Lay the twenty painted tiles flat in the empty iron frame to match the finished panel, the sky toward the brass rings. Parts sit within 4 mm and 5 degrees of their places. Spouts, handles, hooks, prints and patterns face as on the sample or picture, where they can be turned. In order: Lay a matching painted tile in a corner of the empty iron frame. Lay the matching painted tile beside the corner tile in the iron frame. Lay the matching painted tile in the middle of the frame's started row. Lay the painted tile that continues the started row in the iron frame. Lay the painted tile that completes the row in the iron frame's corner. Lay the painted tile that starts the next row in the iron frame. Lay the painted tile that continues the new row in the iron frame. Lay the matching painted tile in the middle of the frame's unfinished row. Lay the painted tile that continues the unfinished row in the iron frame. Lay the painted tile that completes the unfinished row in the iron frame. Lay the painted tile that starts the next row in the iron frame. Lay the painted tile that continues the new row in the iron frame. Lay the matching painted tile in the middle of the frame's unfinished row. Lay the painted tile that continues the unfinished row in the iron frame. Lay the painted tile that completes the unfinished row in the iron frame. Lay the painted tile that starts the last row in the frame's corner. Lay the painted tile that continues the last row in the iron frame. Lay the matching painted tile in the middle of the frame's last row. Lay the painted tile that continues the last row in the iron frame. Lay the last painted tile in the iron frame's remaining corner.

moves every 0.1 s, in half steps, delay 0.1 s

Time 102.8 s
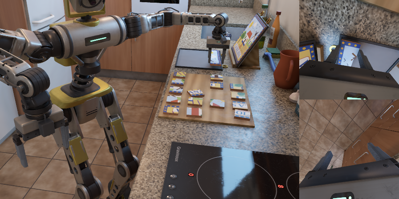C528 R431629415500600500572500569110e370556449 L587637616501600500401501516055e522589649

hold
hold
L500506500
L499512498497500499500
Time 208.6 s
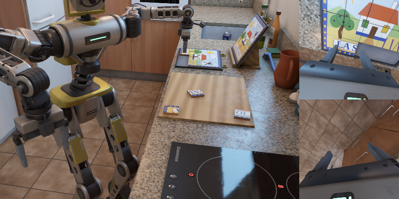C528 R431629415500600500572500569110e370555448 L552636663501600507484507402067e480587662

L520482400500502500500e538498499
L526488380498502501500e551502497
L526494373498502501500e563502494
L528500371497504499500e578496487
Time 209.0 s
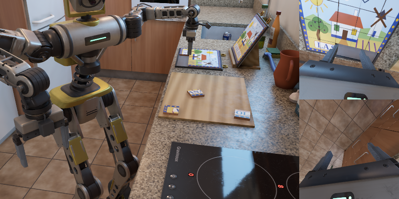C528 R431629415500600500572500569110e370556449 L557632640501600507482507402067e488587662

L526502373e582498482
L526500373497502502500e594500472
L526498373496504501500
L526500373
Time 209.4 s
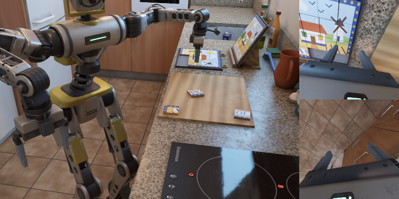C528 R431629415500600500572500569110e370555448 L563632611500600506480506402067e507586657

L526500373497502499500
L528500371497502499500
L528500371498504501500
L526500373498504501500
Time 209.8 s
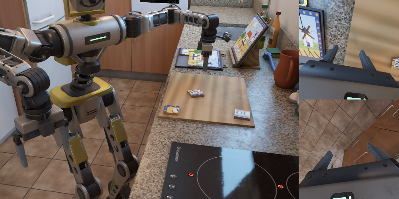C528 R431629415500600500572500569110e370555448 L569632583501600504478504403067e529584644

L526500373497504499500
L528500371
Re500502500 L528500371497502499500e557494390
L525500371497504499500e547492385
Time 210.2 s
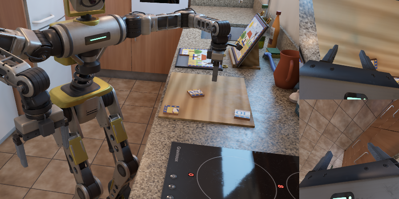C528 R431629415500600500572500569110e370555448 L574632554500600503475503403067e546583622

L526500373497504499500e536494380
L528506371497504499500e523494379
L528508371e513500371
L527508374497504499500e501502367
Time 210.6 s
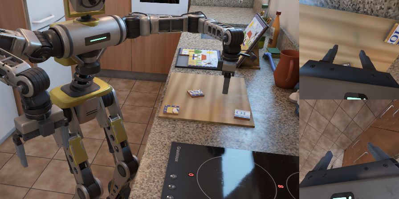C528 R431630415500600500572500569110e370556449 L580633525500600502473502404067e555582595

L527512377
L525512390496502498500
L520510407
L519508430499502498500
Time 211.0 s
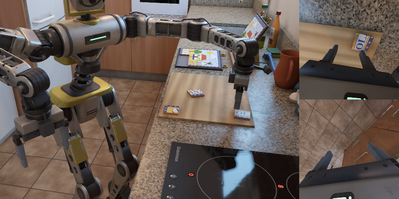C528 R431630415500600500572500569110e370555448 L585635500499600501471500404067e552582566

L513506458
L508504480499502498500
hold
hold
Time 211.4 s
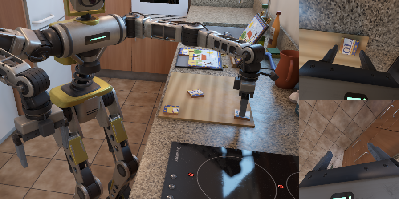C528 R431629415500600500572500569110e370555448 L587636491499600500470500405067e544583549

hold
hold
hold
L503504501
L506510501501500497500
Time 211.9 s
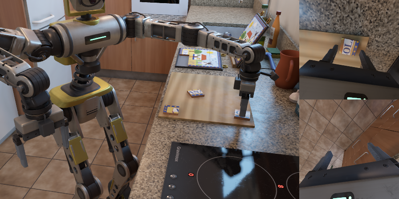C528 R431629415500600500572500569110e370555448 L587636491500600500470500405067e544583549

L504514502
L501514502
L500512500
L500510500
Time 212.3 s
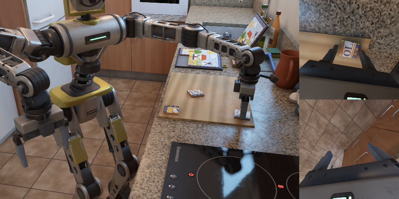C528 R431629415500600500572500569110e370555448 L588639492501600500470501405067e545584550

L500506500
hold
hold
L500500500498500501481
hold
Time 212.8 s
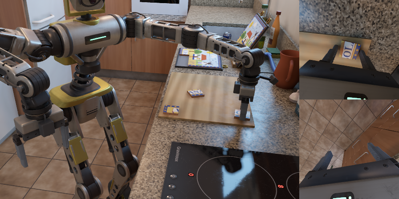C528 R431629415500600500572500569110e370555448 L588640492501600500470501405067e545585550

L500500500
hold
L500498500
L500486500500500500504
L498472501
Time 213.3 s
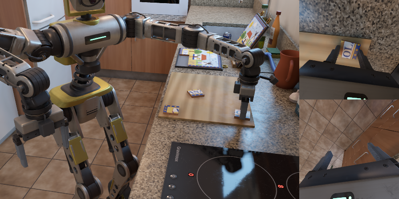C528 R431629415500600500572500569110e370555448 L588640492500600500470500405055e545585550

L497470509500502500500
L495476522502506499500
L490484547502512499500
L483488569501518502500
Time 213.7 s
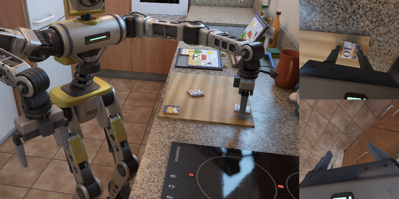C528 R431630415500600500572500569110e370555448 L587635494501600500468500405055e547582554

L479490591501522502500
L473494609501528502500
L470498621501530502500
L469500624501532502500
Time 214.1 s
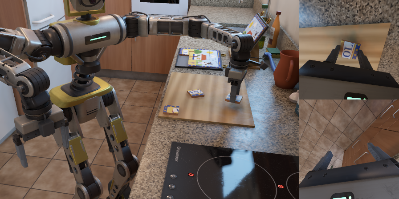C528 R431630415500600500572500569110e370555448 L583633513501600501452501412055e555582579

L469500624503532501500
L469500624502532499500
L469500624502532499500
L469500624503532501500
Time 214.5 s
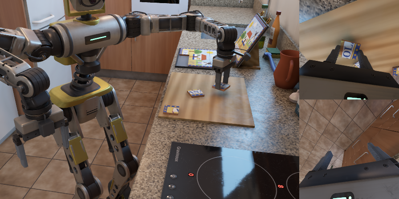C528 R431630415500600500572500569110e370555448 L576633540502600501433502426055e552582608

L471502622503532501500
L471502622501532502500
L469500624501532502500e420504601
L469498624502532499500e411508594
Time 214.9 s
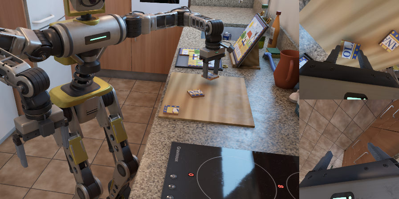C528 R431630415500600500572500569110e370555448 L569633567503600501417503444055e539583633

Re498502501 L470498621502532499500e404512583
L470500621502532499500e396510571
L470502621502530499500e393510559
L471504622502530499500
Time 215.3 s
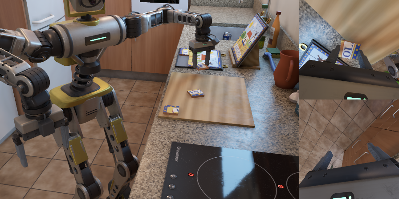C528 R431629415500600500572500569110e370555448 L563633594504600501406504467055e518585652

L471506622502532499500
L470506621502532499500e397506525
Re501500502 L470508621502532499500e402510515
L471508620500532500500e412508508
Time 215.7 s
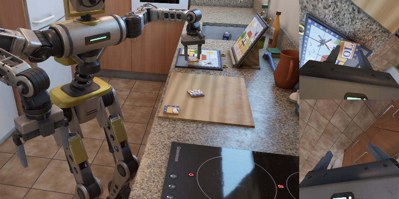C528 R431630415500600500572500569110e370556449 L556634621505600500401505490055e493587661

L473510609500530500500e427502502
L477512592502526499500e448508498
L484508566502518499500
L491506537502510499500
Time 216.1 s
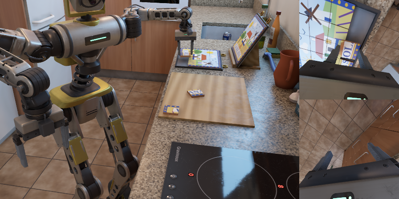C528 R431629415500600500572500569110e370555449 L550636645506600498401506511055e477589662

L497504517
L499500506501502502500
hold
L501500497500500500500
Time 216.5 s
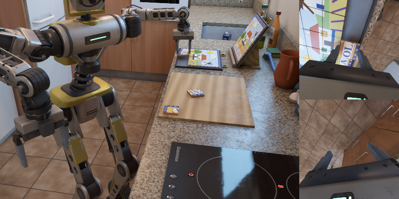C528 R431630415500600500572500569110e370555448 L549637651506600499402506516055e474588662

L501500497
hold
hold
L502504499
L503510498
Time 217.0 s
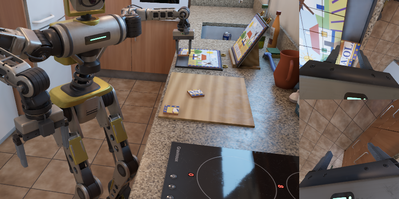C528 R431629415500600500572500569110e370555448 L549637651506600499402506516055e474588662

L503514498499500498500
L502516499
L500512500
L501506502
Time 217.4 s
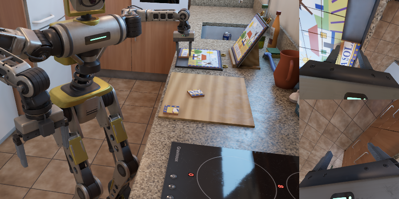C528 R431629415500600500572500569110e370555448 L549640650507600498402507516055e474589662

L502502503
hold
L500500500
hold
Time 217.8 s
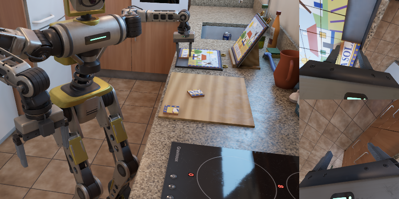C528 R431629415500600500572500569110e370555448 L550641651507600498402507516055e475589662

hold
L500500500500500500512
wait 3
L500498500
L500484500
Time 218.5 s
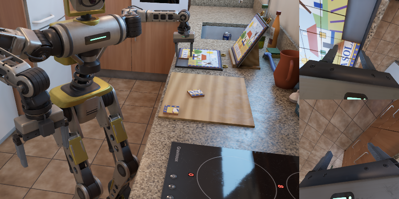C528 R431629415500600500572500569110e370555448 L550641651507600498402507516067e475589662

L499468496500498500500
L500466474501488502500e508494502
L500472450499474503500e520498501
L501480418499458503500e530496502
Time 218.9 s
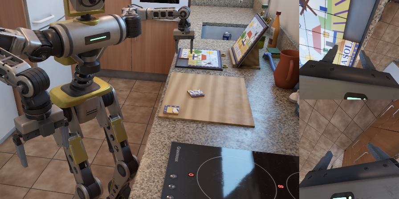C528 R431630415500600500572500569110e370555448 L549636648506600499401506512067e475588662

L502486391501446502500e544492502
L502492376500440500500e564492499
L501498375498436501500e578492494
L500500373497434502500e595494485
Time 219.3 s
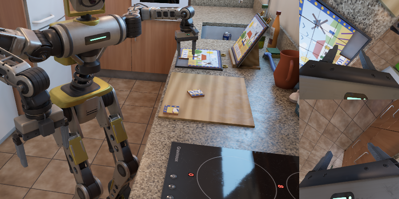C528 R431630415500600500572500569110e370555449 L550632626505600501403506475067e485586662

L500500373497434502500e609490473
L500500373498434501500e617492463
L502500372498436501500
L502502372497436502500
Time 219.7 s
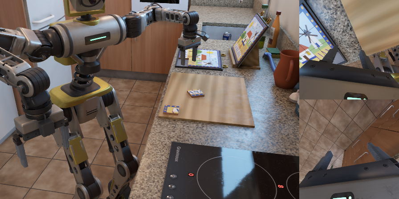C528 R431630415500600500572500569110e370555448 L550632598503600503427504432067e509585656

L501504370497434502500
L501506370496434501500
L502508372497436499500
L500510373497436499500
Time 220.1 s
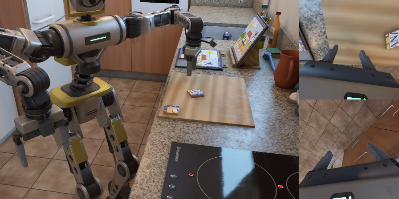C528 R431629415500600500572500569110e370555449 L550633569501600502467502405067e535583638

L499510376497438499500
L500510392497446499500e549500400
L500510413497456499500e532496421
L501506447497472499500
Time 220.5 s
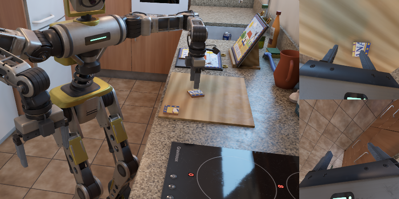C528 R431629415500600500572500569110e370555448 L550635542500600501512501401067e550584614

L502504474498486501500
L502502492
hold
hold
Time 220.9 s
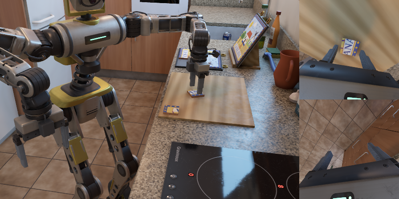C528 R431630415500600500572500569110e370555448 L550636535499600501526501403067e552584607

hold
L500500500
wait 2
L503510501499500498500
L503518501
L503520501
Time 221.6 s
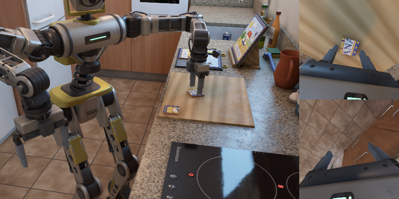C528 R431629415500600500572500569110e370555448 L550637535500600500526500403067e552584607

L503516501
L500508500
hold
hold
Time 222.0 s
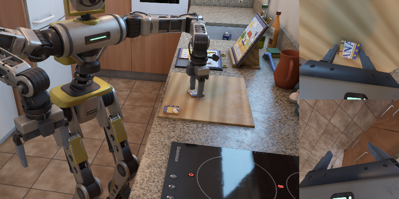C528 R431629415500600500572500569110e370555448 L550641535500600500526500403067e552585607

L500500500500500500481
hold
hold
hold
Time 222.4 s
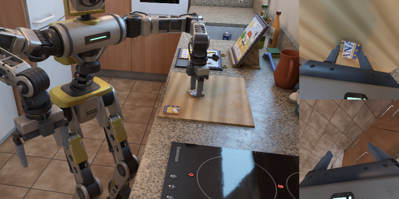C528 R431629415500600500572500569110e370555448 L550641535500600500526500403055e552585607

L500492500
L500478500500500500504
L499470506500502500500
L500474514500508500500
L498480537500522500500
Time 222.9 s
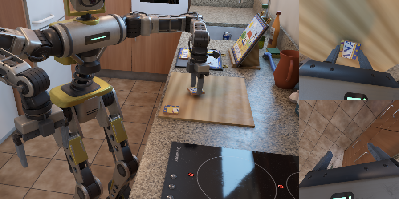C528 R431629415500600500572500569110e370555448 L550637535500600500525500403055e552584607

L496484570502540499500
L496490599503554501500
L496496613503562501500
L495498616503564501500
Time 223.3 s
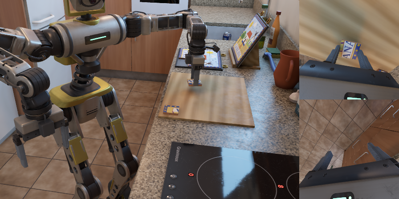C528 R431629415500600500572500569110e370555448 L550633550501600500497500400055e547583621

L493498617503566501500e419502602
L495500619503568501500e408504597
L496500618503568498500e397504587
L496500618503568498500e388504577
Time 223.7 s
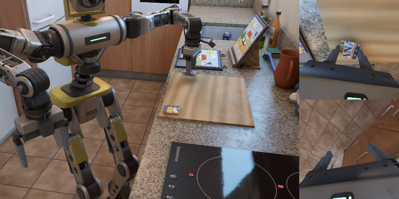C528 R431630415500600500572500569110e370555449 L549633576501600501450502414055e529583644

L495502619502568499500e379510561
L495506619502568499500
L496508618503568498500
L496510618503568498500
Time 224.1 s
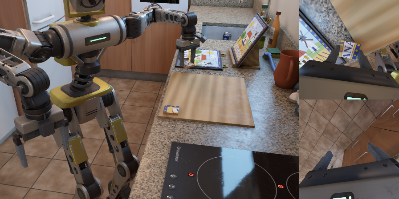C528 R431629415500600500572500569110e370555449 L548634602503600501414503450055e502585659

L496510618502566499500e402508512
L495510609502562499500e421514504
L496510592502552499500
L499508563502538499500
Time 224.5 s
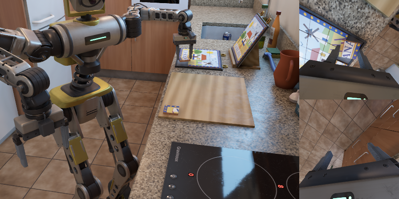C528 R431629415500600500572500569110e370555449 L547636627505600500400505497055e481586662

L499506534502522499500
L500504514502510499500
hold
hold
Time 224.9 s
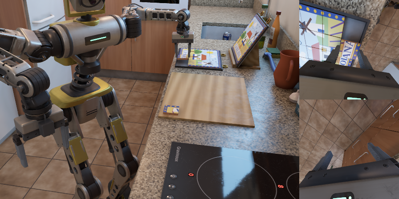C528 R431629415500600500572500569110e370555449 L546637637506600499401506516055e475587662

hold
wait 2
L501502497497502499500
L502504496
L501504497
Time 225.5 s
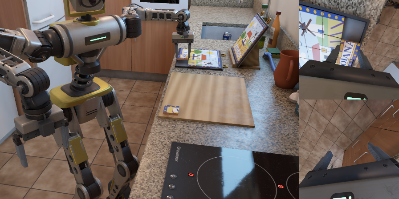C528 R431629415500600500572500569110e370555449 L547638637506600498402506517055e475587662

L501506497
L500512500
L500514500
L502510503
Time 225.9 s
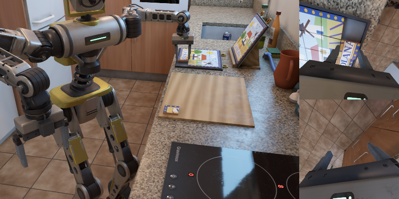C528 R431629415500600500572500569110e370555449 L547640636506600498402506517055e476587662

L503506505
hold
L501502502
hold
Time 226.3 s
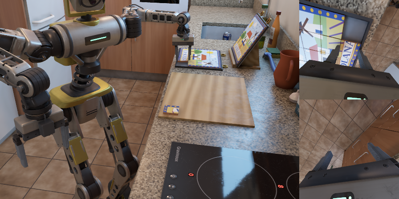C528 R431629415500600500572500569110e370555449 L547641637506600498402506517055e476587662

hold
hold
L500500500500500500512
hold
hold
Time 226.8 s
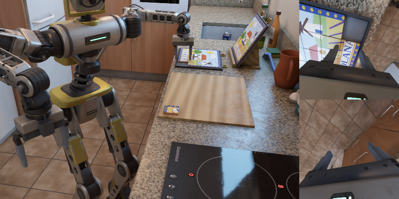C528 R431629415500600500572500569110e370555449 L547641637506600498402506517067e476587662

hold
L500490500
L499474498e500502500
L500466486
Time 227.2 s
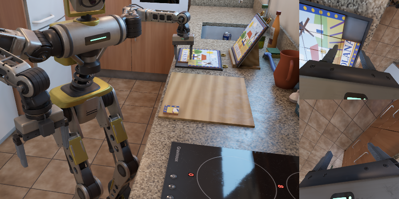C528 R431629415500600500572500569110e370555449 L547640637506600498402506517067e476587662

L501470466
L500476435
L501482403501500502500
L499488383e579494496
